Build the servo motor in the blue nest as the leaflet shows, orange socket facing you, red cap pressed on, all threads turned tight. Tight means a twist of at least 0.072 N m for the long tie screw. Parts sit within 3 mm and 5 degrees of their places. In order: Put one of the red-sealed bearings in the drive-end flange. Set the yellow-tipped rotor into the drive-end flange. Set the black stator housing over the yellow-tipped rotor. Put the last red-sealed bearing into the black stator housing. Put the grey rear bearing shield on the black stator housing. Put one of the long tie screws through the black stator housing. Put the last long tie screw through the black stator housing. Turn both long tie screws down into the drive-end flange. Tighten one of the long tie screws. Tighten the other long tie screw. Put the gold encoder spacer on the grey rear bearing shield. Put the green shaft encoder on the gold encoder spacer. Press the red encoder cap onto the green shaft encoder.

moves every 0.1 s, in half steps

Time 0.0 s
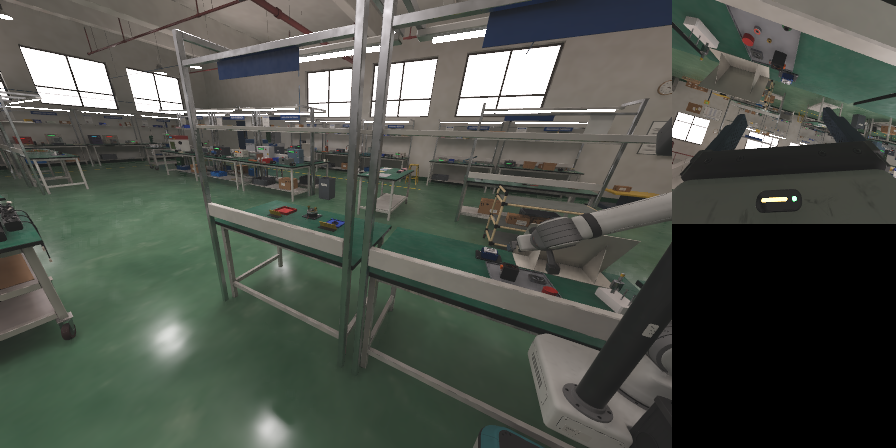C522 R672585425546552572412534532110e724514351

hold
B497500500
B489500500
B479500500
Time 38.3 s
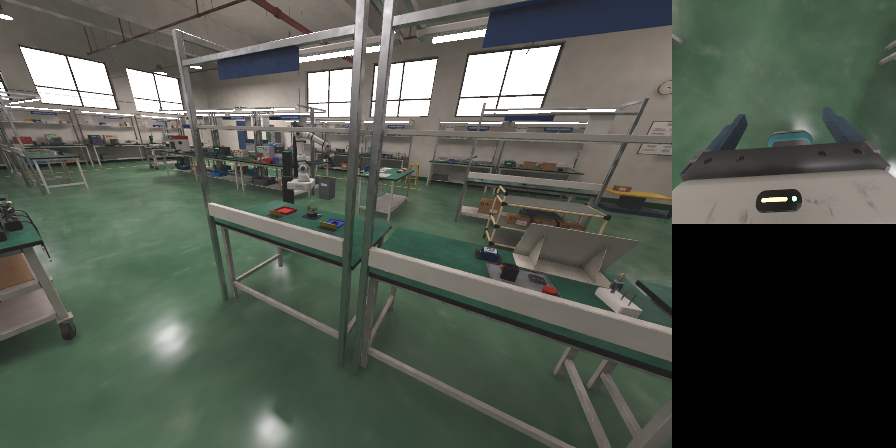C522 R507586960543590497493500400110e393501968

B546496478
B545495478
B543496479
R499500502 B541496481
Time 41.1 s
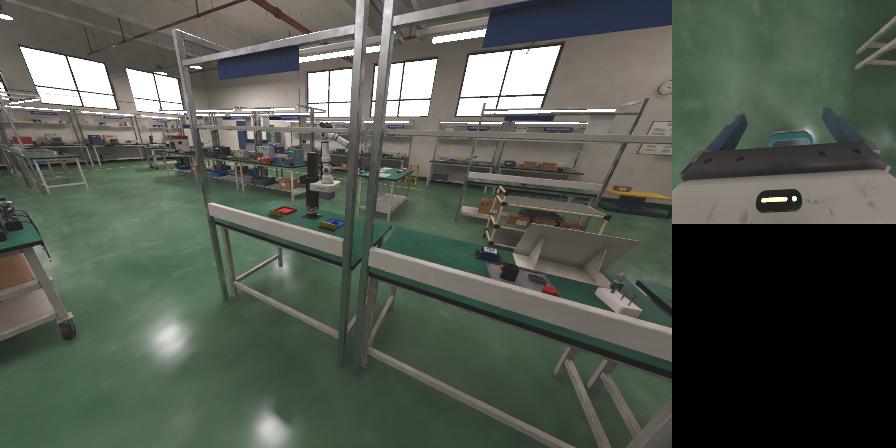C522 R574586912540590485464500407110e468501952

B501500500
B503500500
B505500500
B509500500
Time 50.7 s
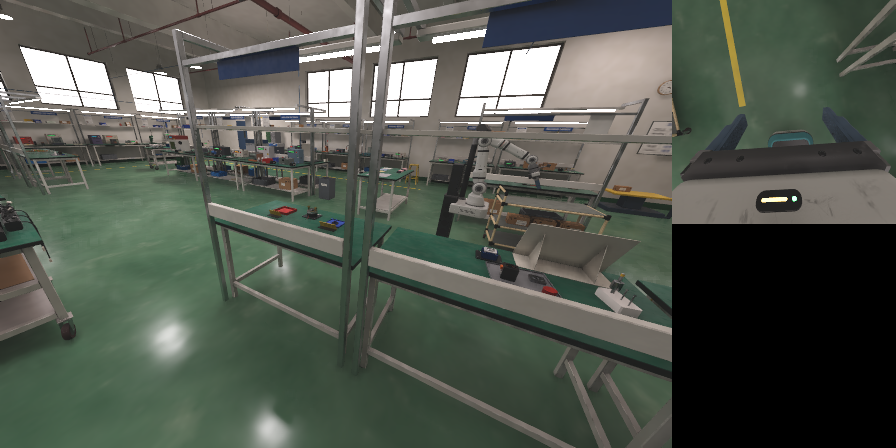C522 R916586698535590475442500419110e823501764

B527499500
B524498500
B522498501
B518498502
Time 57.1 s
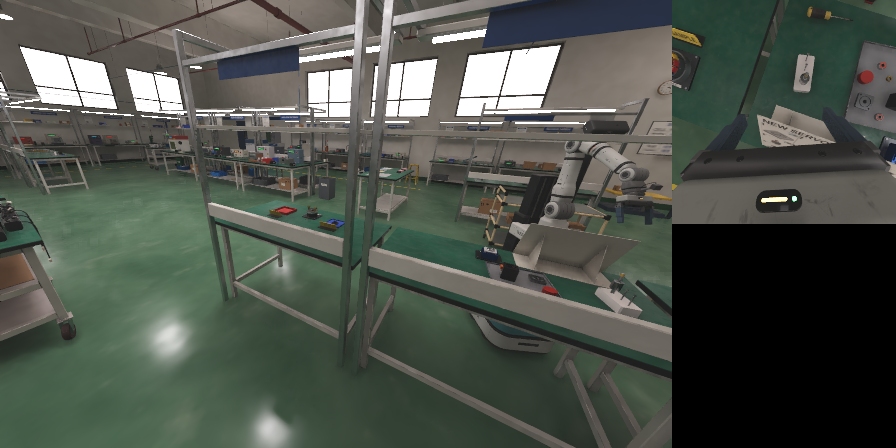C522 R857586495496590457401500510110e868501610

B519497499
B513497501
B507497502
hold
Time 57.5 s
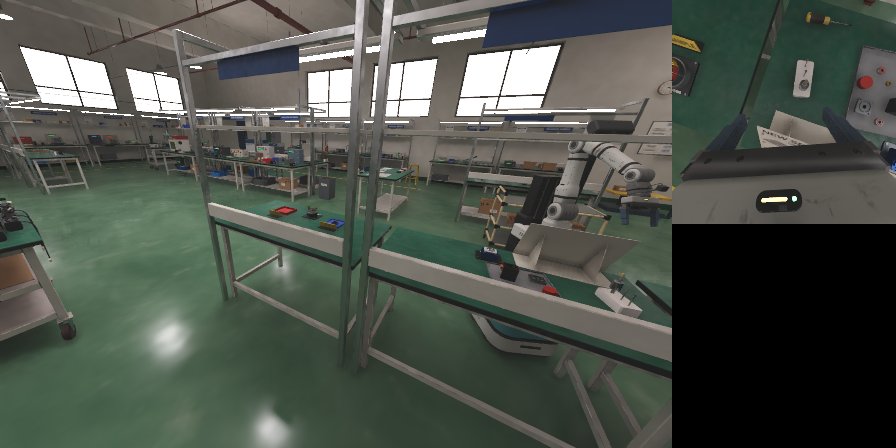C522 R856586490495590457401500511110e867501604

hold
hold
R485492495500502500500 B500500500
R466488487503506499500
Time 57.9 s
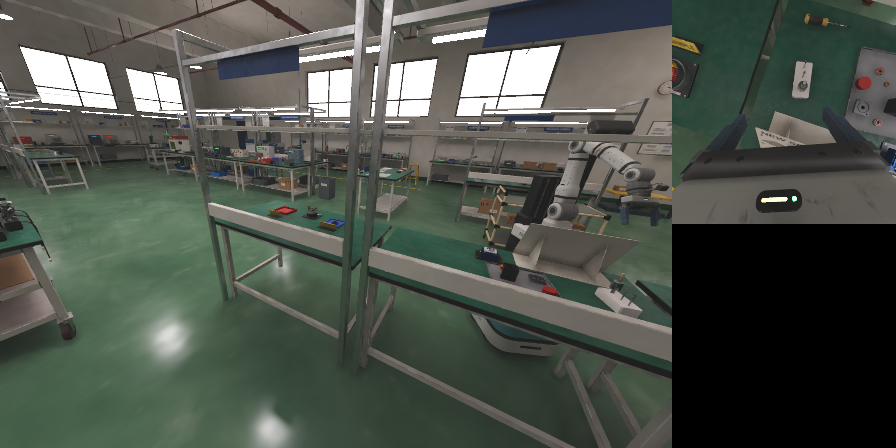C522 R855585490495590457401500511110e868501603

R440506479505512497500
R419530472504516499500
R408542471504518499500
R408544473505520497500
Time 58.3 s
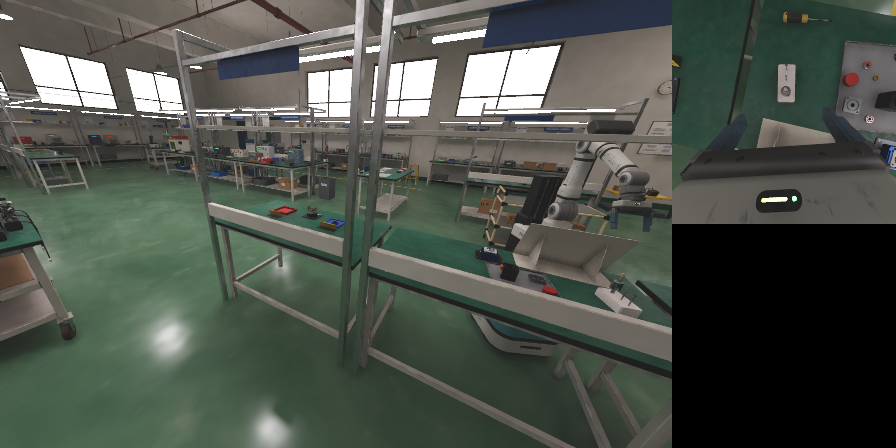C522 R837591484492592462403501523110e866500592

R406546479505520497500
R405548483504520499500
R406552487504520499500
R408552492504522499500
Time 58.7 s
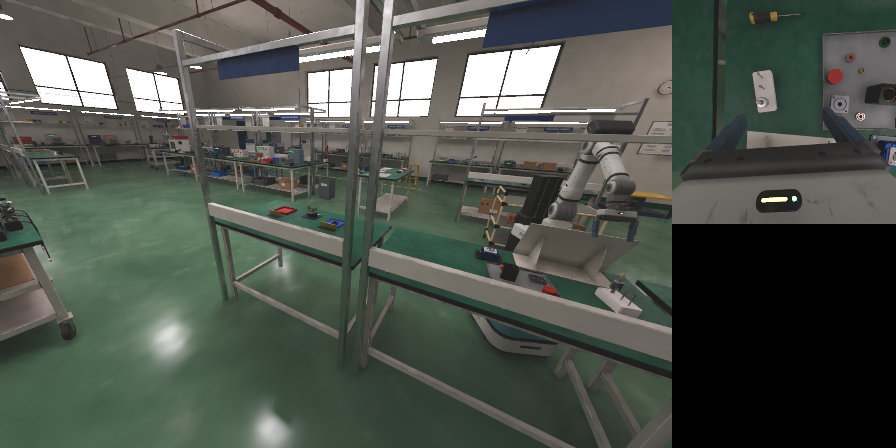C522 R817602481489594466407502537110e860502577

R410556499504522499500
R410556505504522499500
R412560512504522499500
R416562520504522499500
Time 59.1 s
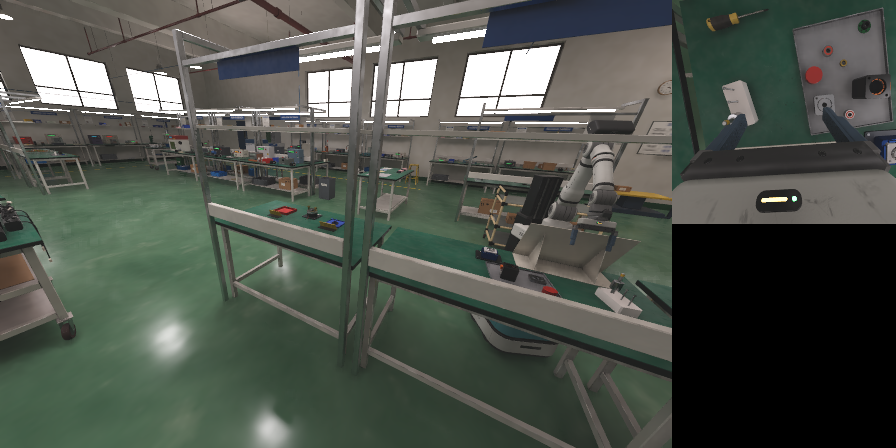C522 R800613482485595471414502550110e850505565

R421564532504520499500
R427564540504520499500
R434564551505520497500
R440566557503520497460
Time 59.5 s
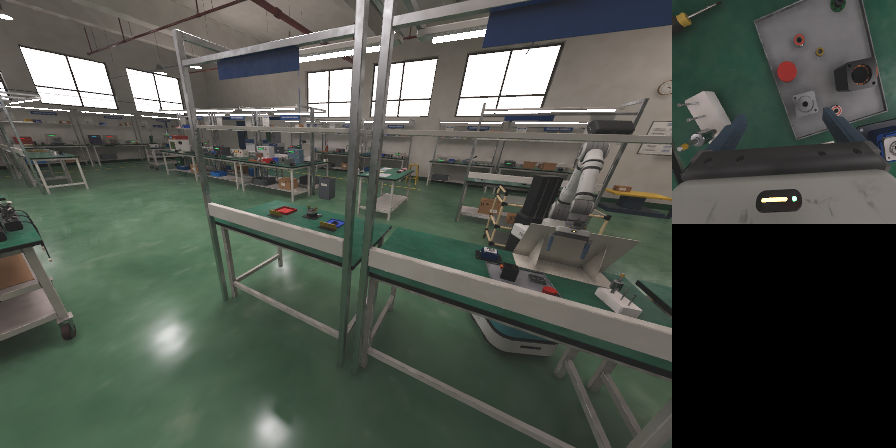C522 R784627490483596477422501563110e839509559

R443564562503520499460
R446564565504518499460
R448564565504518499460
R448564565504518499460
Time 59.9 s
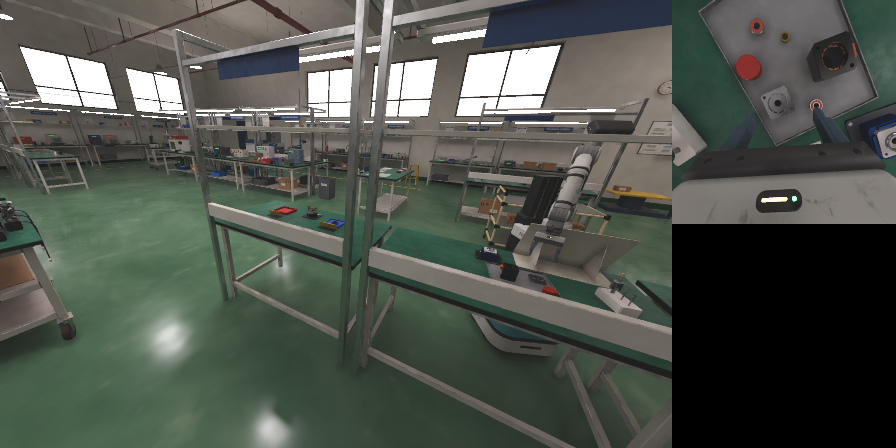C522 R771643506482597482433501574078e829514557

R451560562503518499468
R455556555503516499500
R464550541503512499500
R474544523503508499500
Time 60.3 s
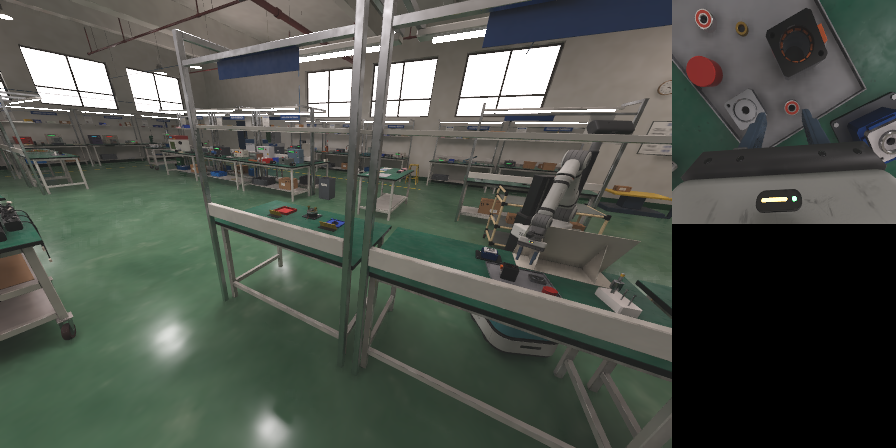C522 R762655516481597486441501581050e818520556

R486534510502506501500
R493522502
hold
R500502500
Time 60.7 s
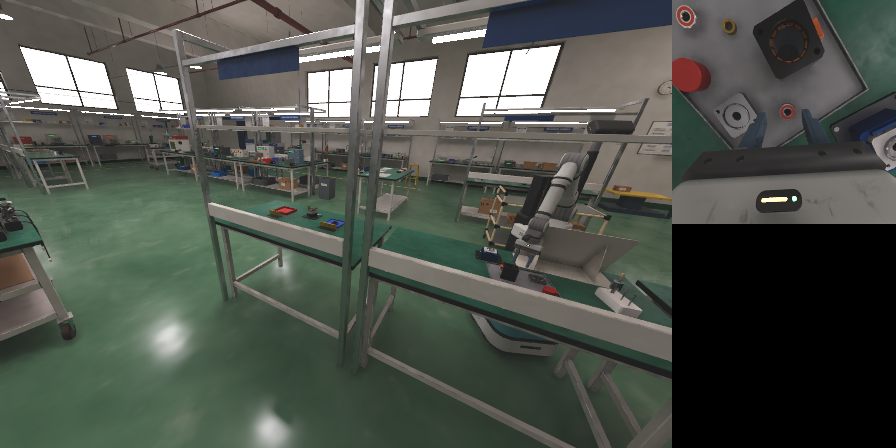C522 R760659517481597487443500582050e814523554

hold
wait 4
R500516506
R500534513
R496544507
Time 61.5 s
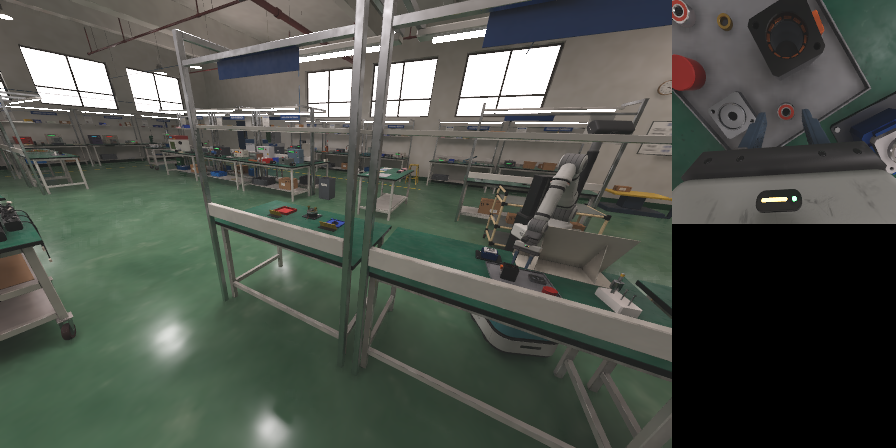C522 R761661518481597487442500582050e812525554

R494544500
R493534496
R495520496
R498508499
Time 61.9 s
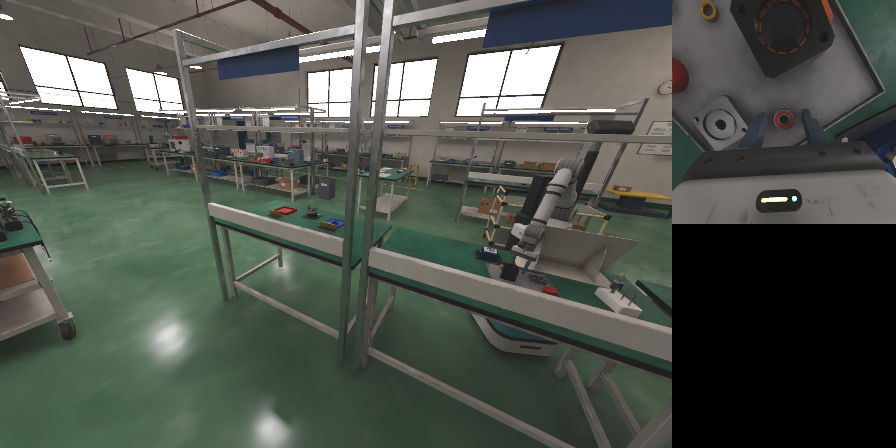C522 R759670518481597487443500582050e807530551

R500502500
hold
hold
R500498500501500498460
R500498500501500498460
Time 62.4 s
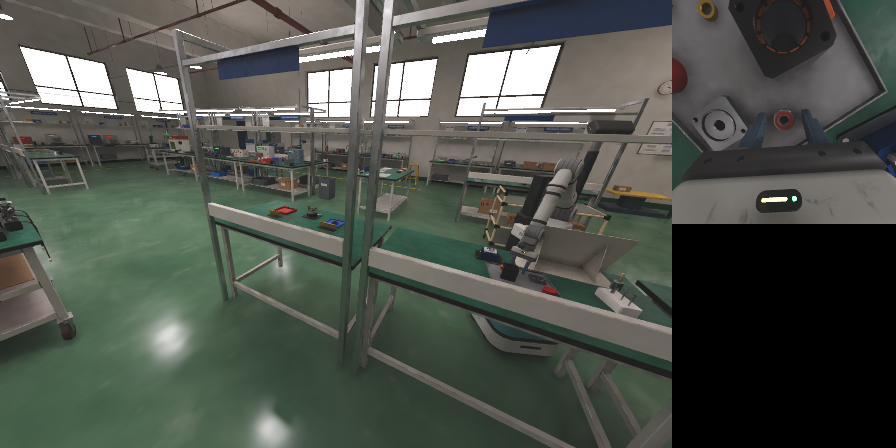C522 R759670518481597487442500582050e807530551

R500500500500500500460
R500500500499500502460
R500500500500500500464
hold
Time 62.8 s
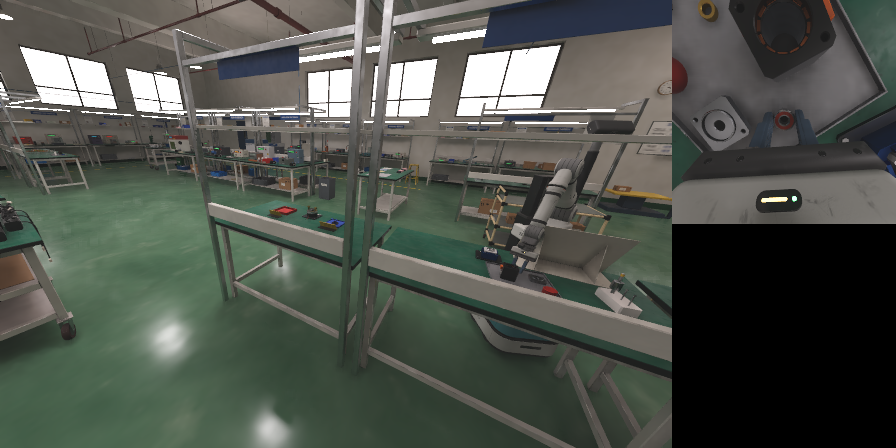C522 R759670518481597487442500582031e807530551

R499486502500502500500
R497464503
R479446519500504500500
R451442541500512500500
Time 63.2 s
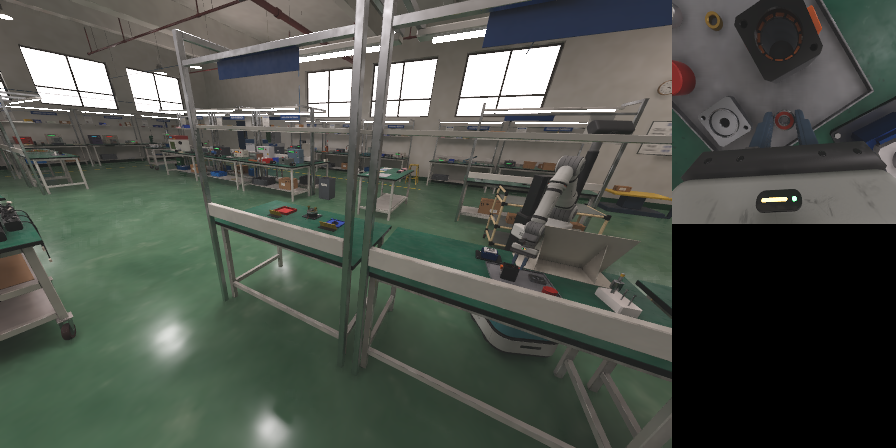C522 R757663519481597487444500583031e810526554

R435446561500518500500
R433450573500520500500
R444456585500522500500
R459462596500524500500
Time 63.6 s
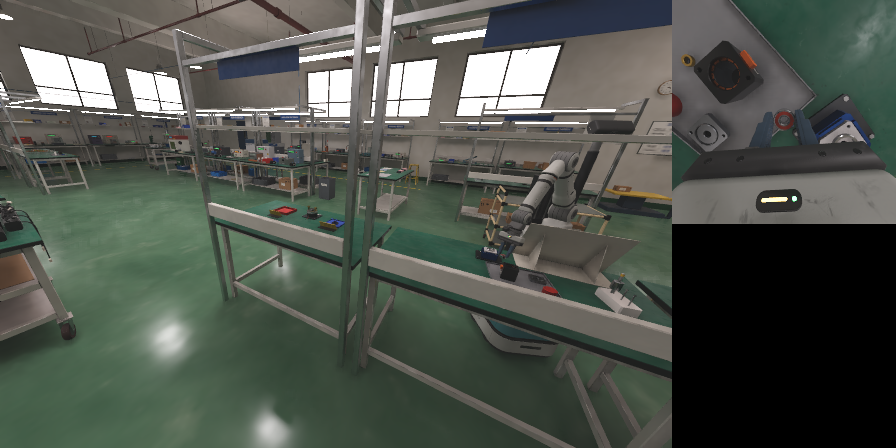C522 R744653534479597490457500590031e809522565

R485476600502522501500
R514490597502520501500
R529502587502516501500
R530506570500514500500
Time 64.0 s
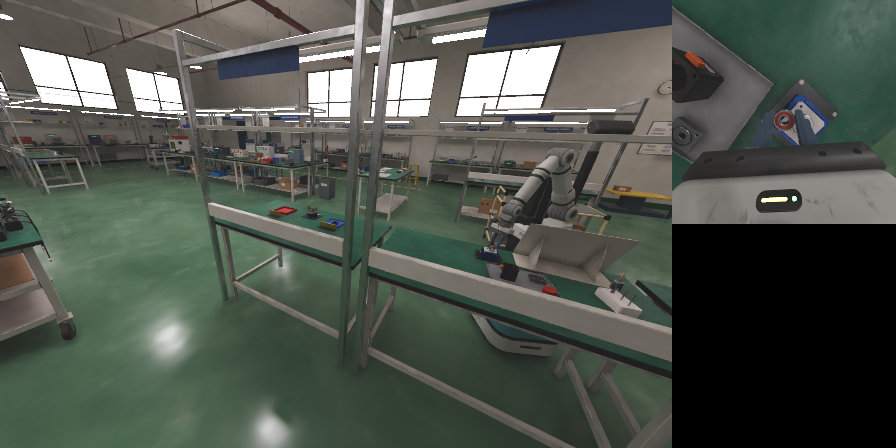C522 R745650555478597493470500595031e812518575

R520510548500510500500
R511514524
R505514510501502498500
hold
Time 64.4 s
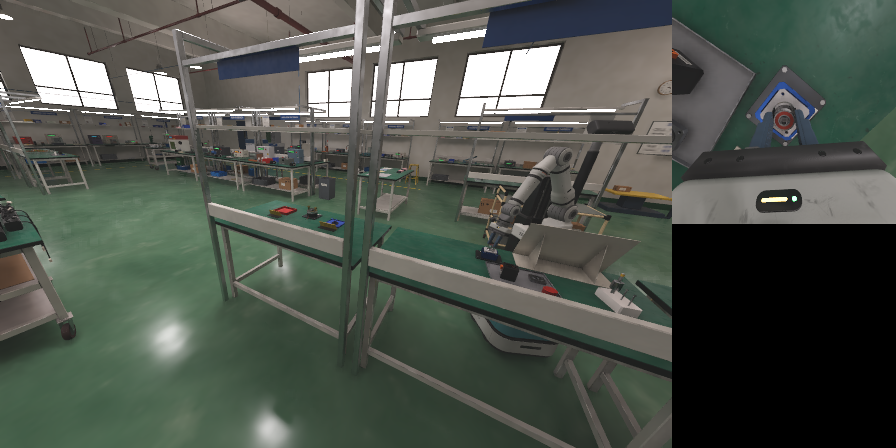C522 R748652562478597494475500597031e812517578

hold
hold
hold
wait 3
R498508499
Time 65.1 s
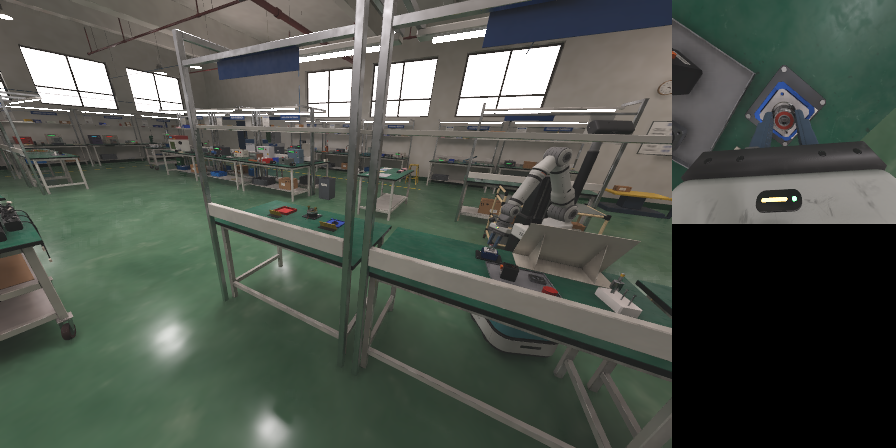C522 R748652562478597494475500597031e812517578

R497516497
R497520497
R498518499
R500516500
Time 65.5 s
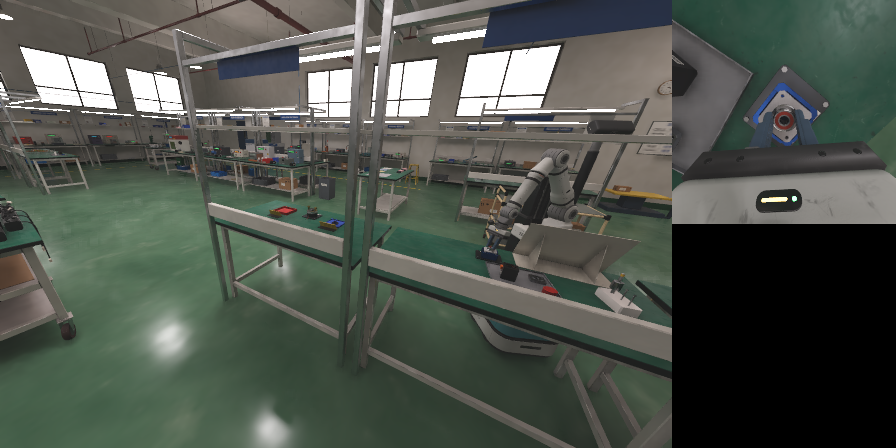C522 R747656561478597494475500597031e809519577

R500512500
hold
hold
R500504500
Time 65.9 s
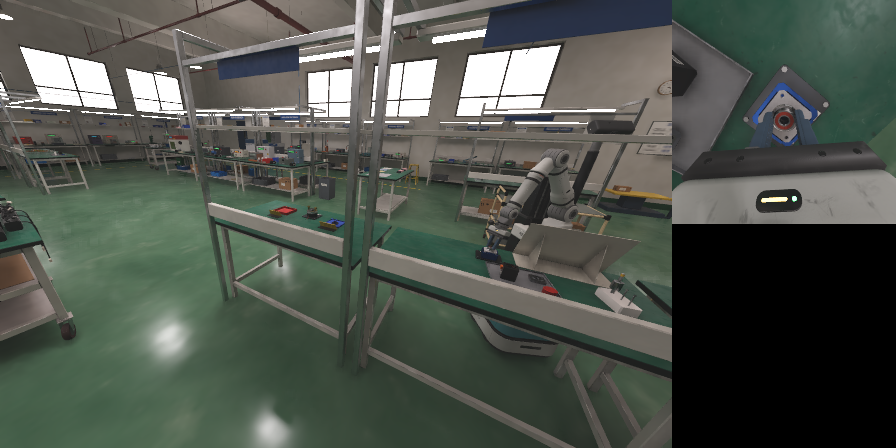C522 R747657561478597494475500597031e808520577

R500502500502500501510
R500500500502500501508
R500500500500500500500
hold
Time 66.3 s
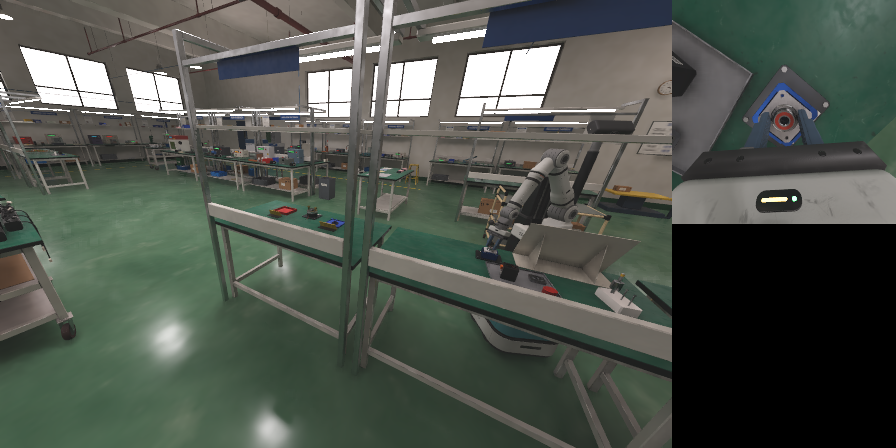C522 R747657561478597494475500597039e809520577

R500498500501500498500
R502490501503500490500
R504484501504500480500
R506488502506500475500
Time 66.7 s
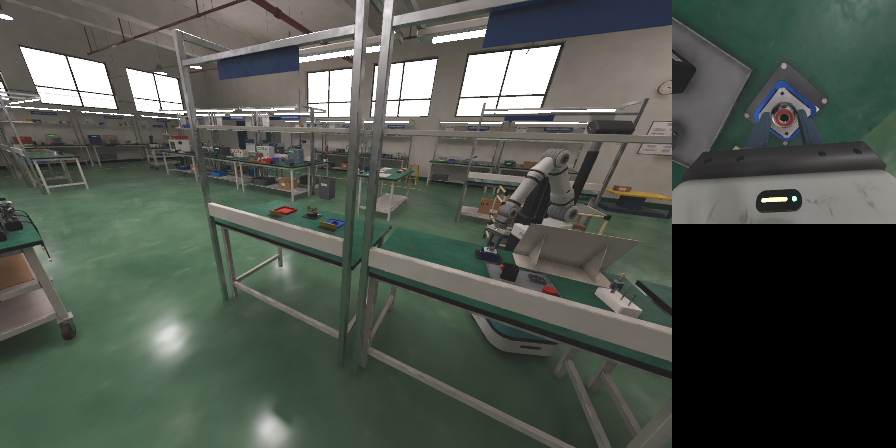C522 R748655562485599496475500597039e809520577

R506494502506500475500
R504498499506500481500
R502500501504500487500
R502500501
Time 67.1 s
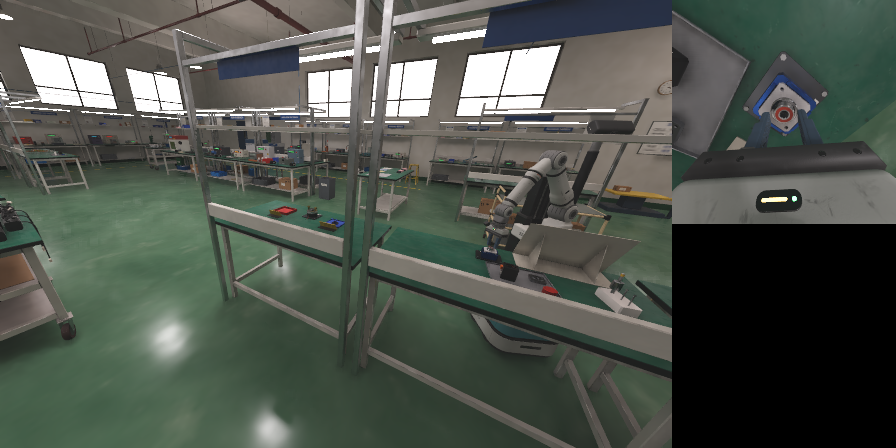C522 R749654562499600500475500597039e806522576

R500500500
hold
R500500500500500500475
hold
hold
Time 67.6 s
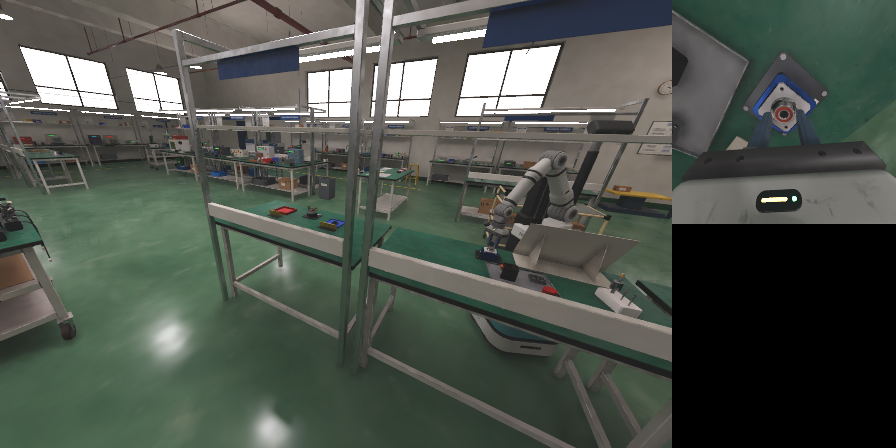C522 R749654562500600500475500597035e806522576

hold
hold
hold
hold
R500510500
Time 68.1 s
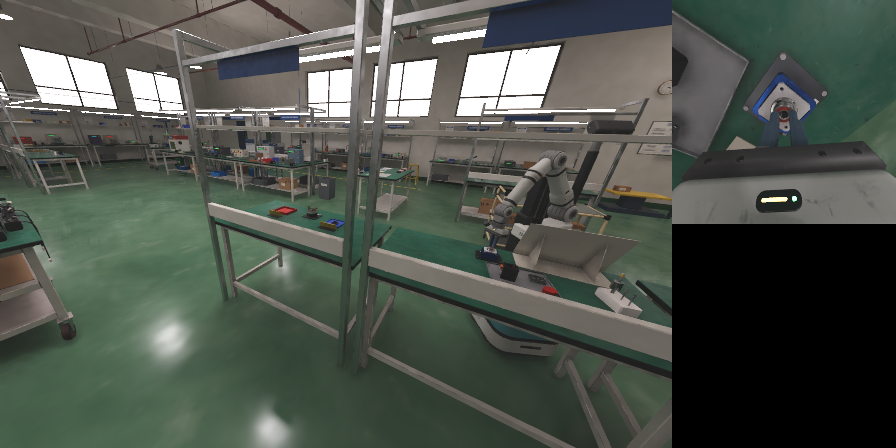C522 R749654562500600500475500597014e806522576

R500520500
R500526500
R500528500
R500534500
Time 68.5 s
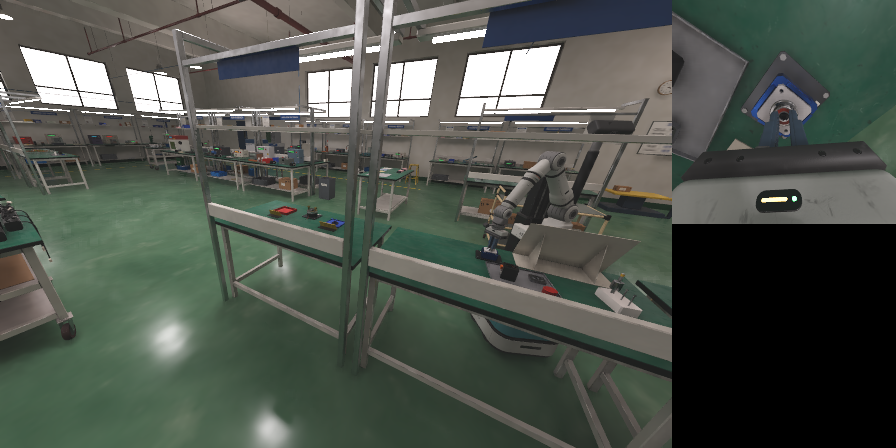C522 R749657562500600500475500597014e804523575

R500538500
hold
R496502499
hold
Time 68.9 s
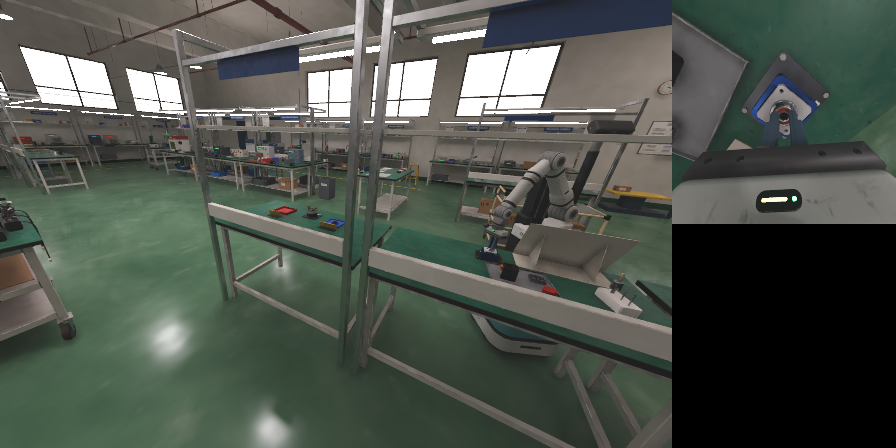C522 R748656562500600500475500597014e804523575

hold
hold
hold
R500480500
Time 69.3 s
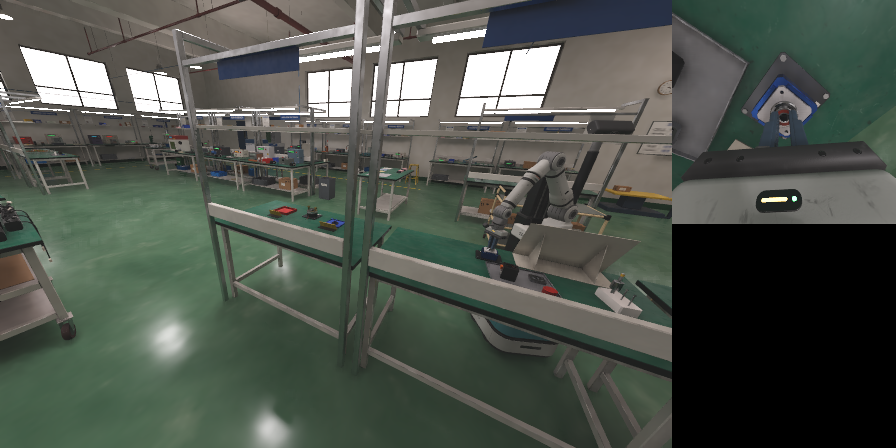C522 R748657562500600500475500597014e804523575

R501454498
R506426494499498502500
R514414488499496502500
R530418472497490501500
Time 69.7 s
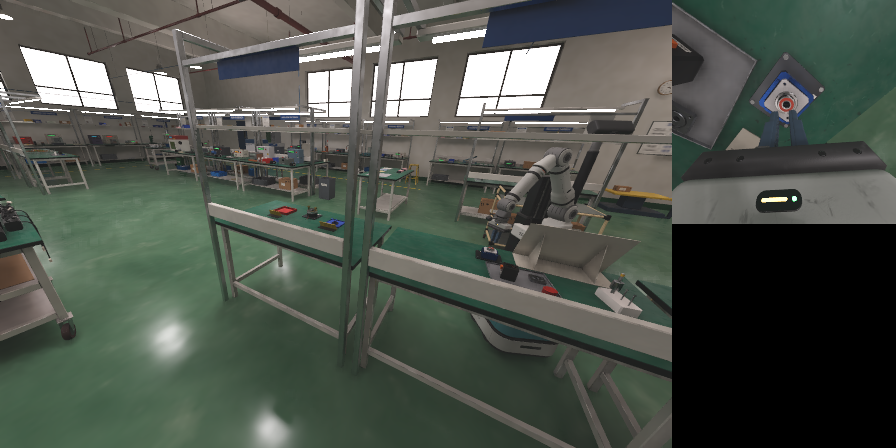C522 R749643560499600500474500597014e813517577

R546430454497484501500
R560446437497480503500
R568462429497476503500
R573470427497474503500
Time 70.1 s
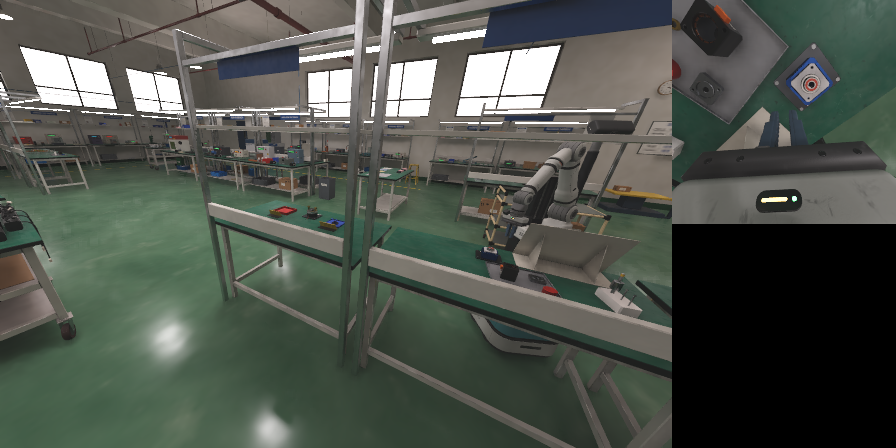C522 R761631548497600498460501592014e828509575

R574472425497474503500
R574474423497474503500
R574476423497474503500
R574478423495476503500
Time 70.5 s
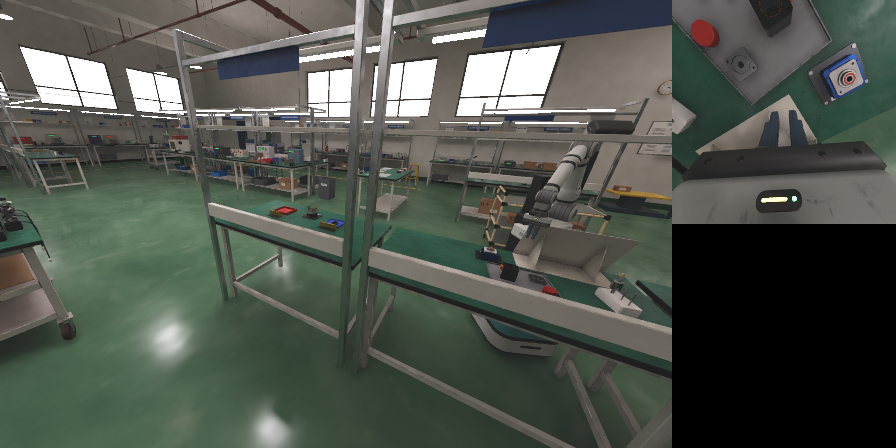C522 R777625531495600495443501582014e840505574

R574480423494476505500
R577484421497474503500
R577486421497474503500
R575488421495474503500
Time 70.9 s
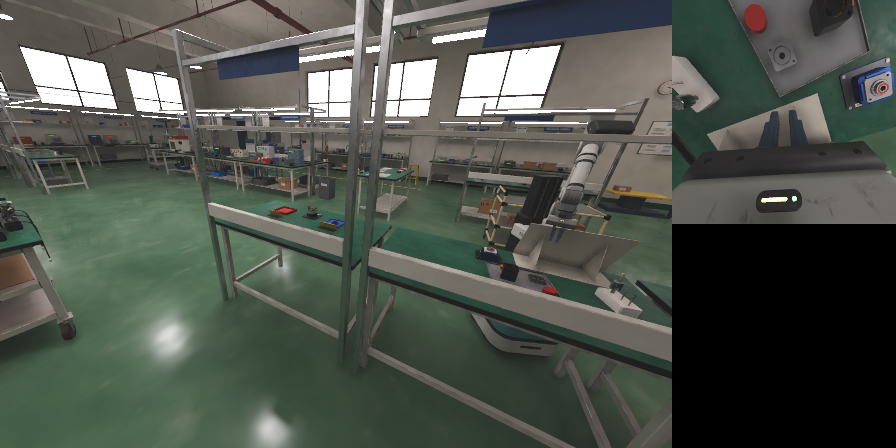C522 R792621517493599492431501572014e849504572

R575490421495474503500
R576494419495474503500
R576500417495474503538
R578504420493474502500
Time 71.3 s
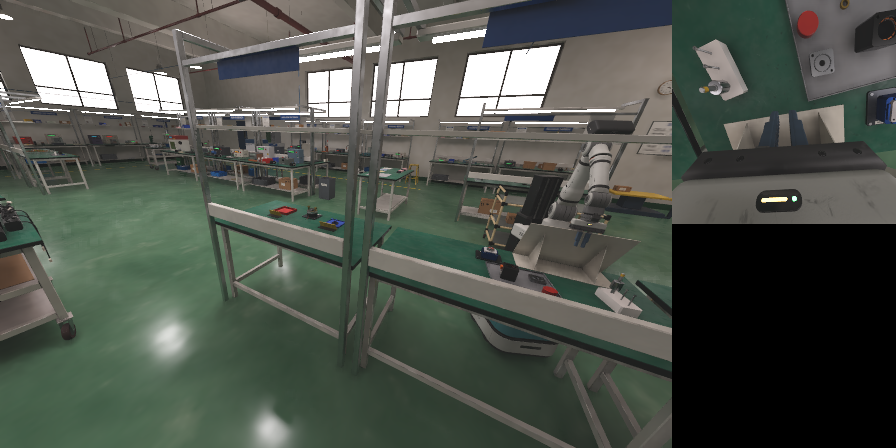C522 R810620497492599487417500555014e853504569

R578506420493474502500
R576506419493476502500
R576510419495476503500
R568522425495476503500
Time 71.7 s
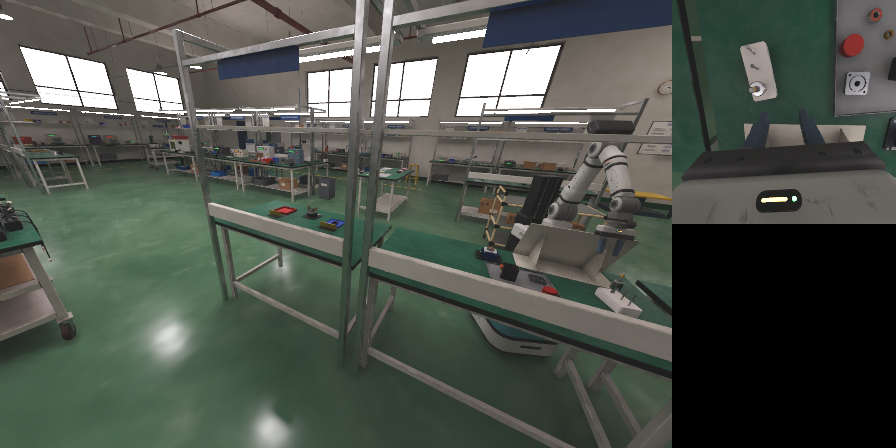C522 R827621481492598482408500539047e856505561

R556534434495476503500
R535546456496482501500
R516550476496488501500
R505542491
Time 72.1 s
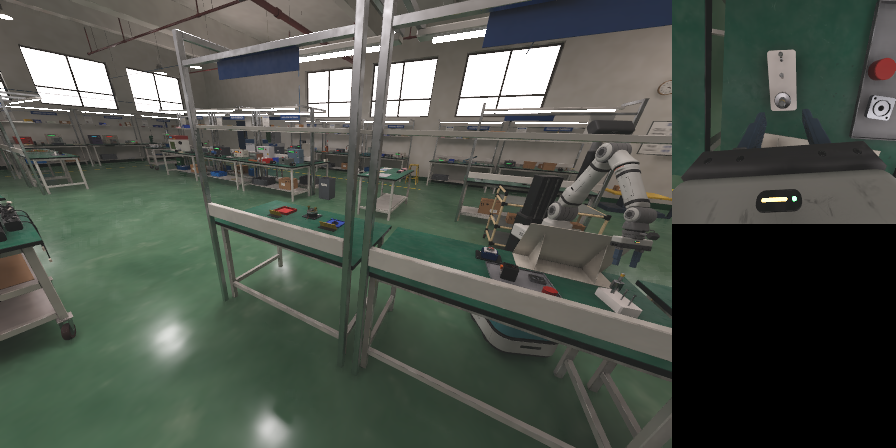C522 R835629471493598479404499527052e856509550

R501526496498496499500
R498512499
hold
R500500500
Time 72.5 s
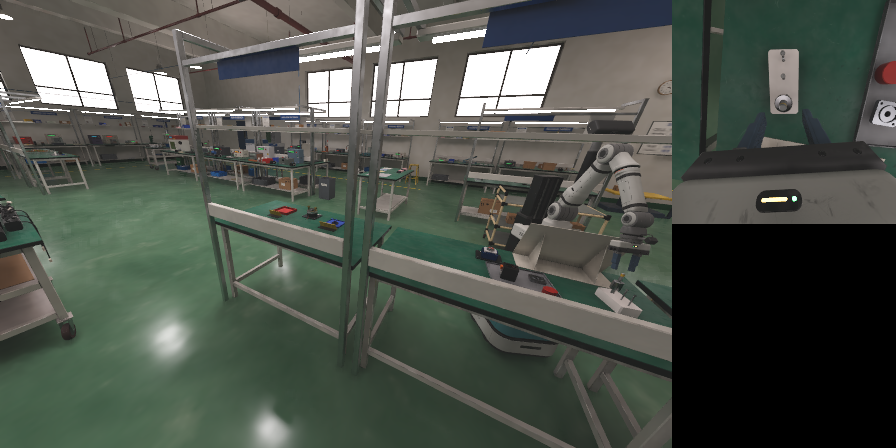C522 R836634470494597478403500524052e855510548

hold
hold
hold
hold
R501520498
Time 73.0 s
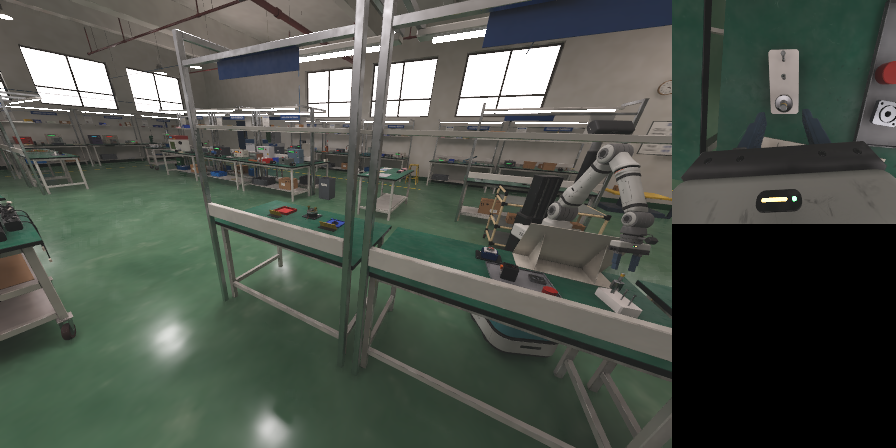C522 R836634470494597477403500524052e855510548

R500540494
R497560489
R497566484
R496562486
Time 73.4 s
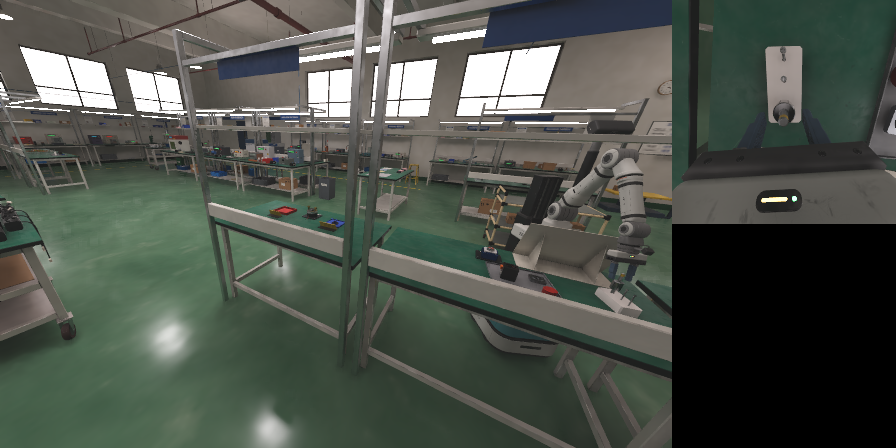C522 R835647468494597478403500524052e853516539

R497550489
R498534493
R499520496
R499508497
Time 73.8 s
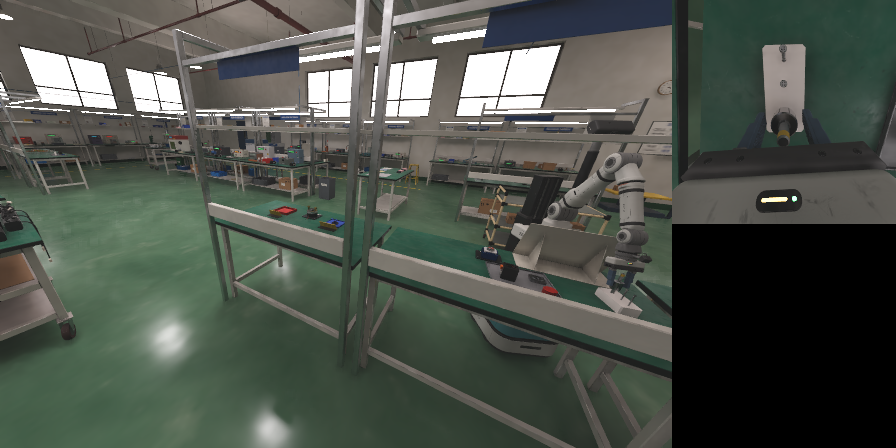C522 R835654466494597478403500524052e851520533

R500502500
hold
hold
R500500500500500500460
R500500500500500500460
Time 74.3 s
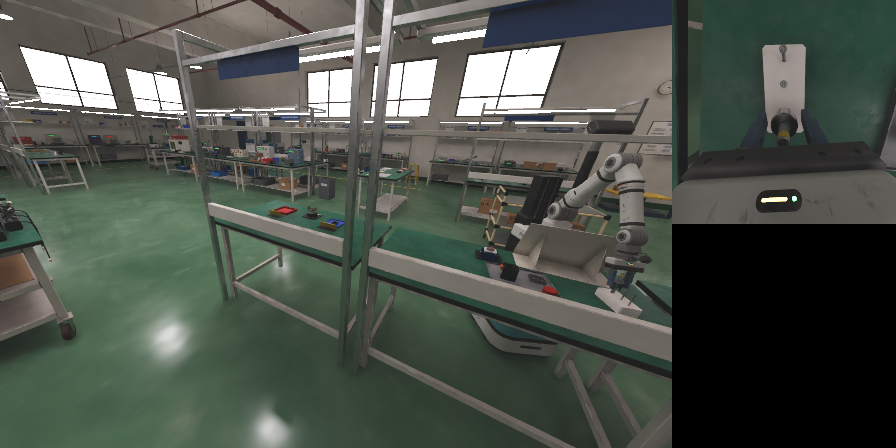C522 R835654466494597477403500524044e851520532

R500500500500500500460
R500500500500500500461
hold
hold
R500486500
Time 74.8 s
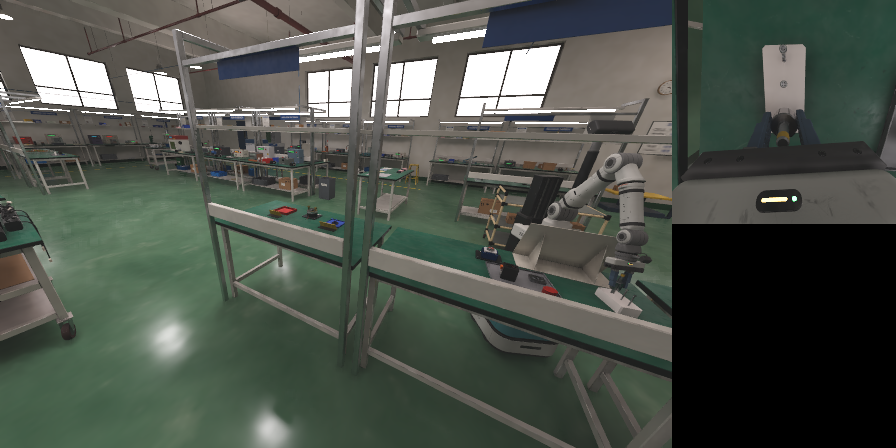C522 R835654466494597478403500524034e851520532

R500462500
R494436505500502500500
R486418512500504500500
R463424526500510500500
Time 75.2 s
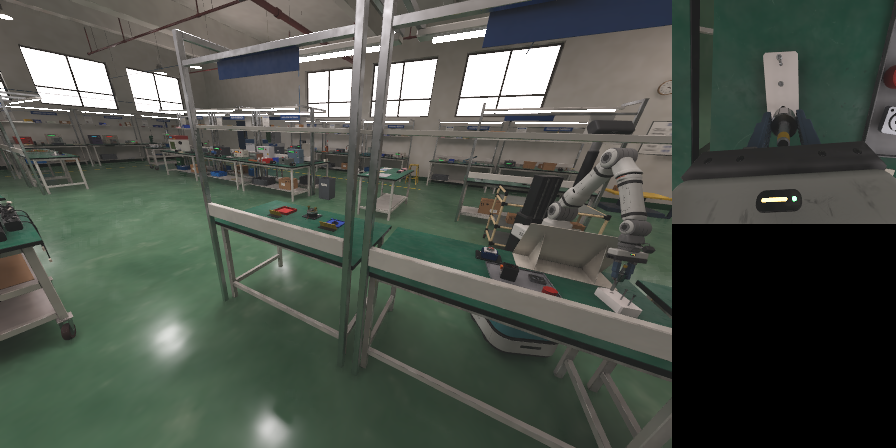C522 R833640467494597478404500527034e853515540

R432448544501520498500
R413470559501526498500
R407478563502526501500
R406478565502526501500
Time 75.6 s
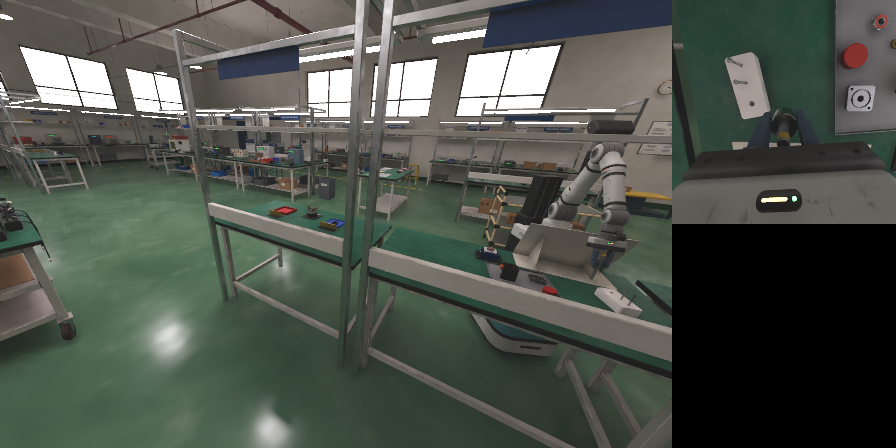C522 R814634480491598480410501544034e848510551

R408480567502526501500
R409482570500526500500
R411482571499528502500
R412482573501528503500
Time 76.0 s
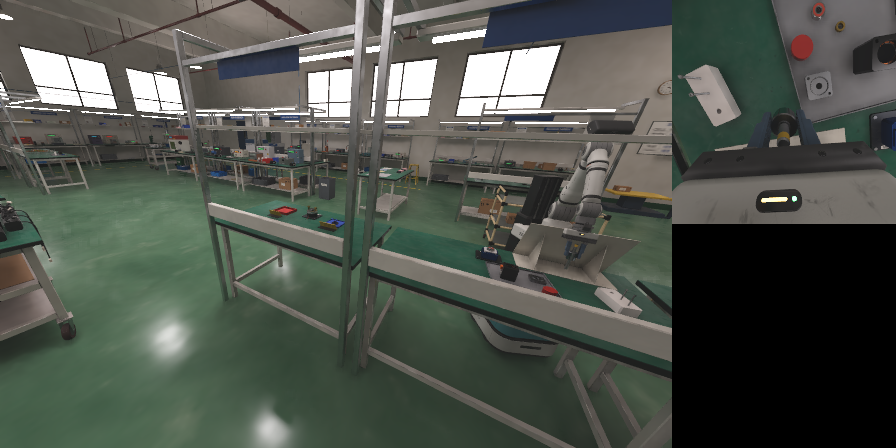C522 R797631493488598482419501558034e843508559

R413484576502528501500
R417488579500528500500
R420490582500528500500
R423494585499528502500
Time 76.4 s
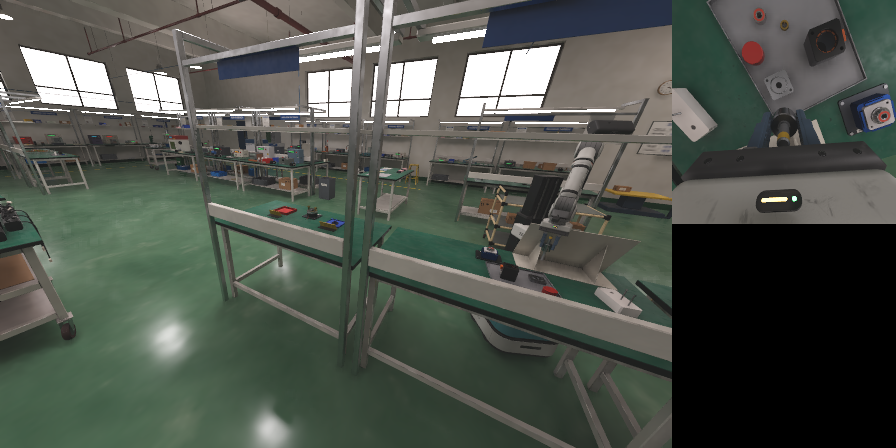C522 R777628512484598485434501576034e839507566

R424496587501528503500
R431502592502526501500
R438506596500526500500
R442508599499528502500
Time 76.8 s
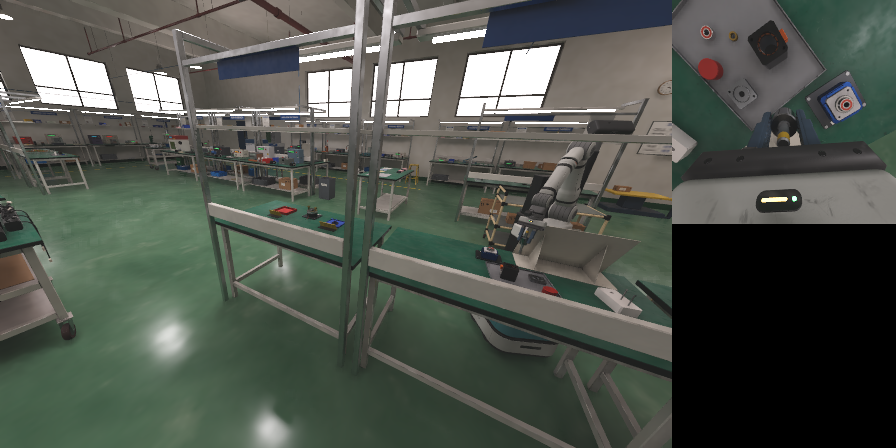C522 R764629529482598488448501586034e834508571

R445510602501526503500
R448512599502526501500
R451514596502524501500
R457512585499522502500
